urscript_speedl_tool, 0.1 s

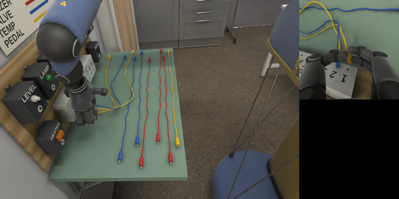R -271 517 515, -11 95 31, -3 30 -95, 1, tips 0 -14 158, 15 4 159, -15 16 161. Base. Camera 1410, -6 67 74, 100 9 0

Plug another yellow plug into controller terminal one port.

speedl(in_tool([0.000, 0.000, 0.000, 0.00, 0.00, 0.00]), a=5)
rq_move(255)
set_thumb([0.000, 0.000, 0.000])
set_index([0.000, 0.000, 0.000])
set_middle([0.000, 0.000, 0.000])
set_base([0.000, 0.000, 0.00])
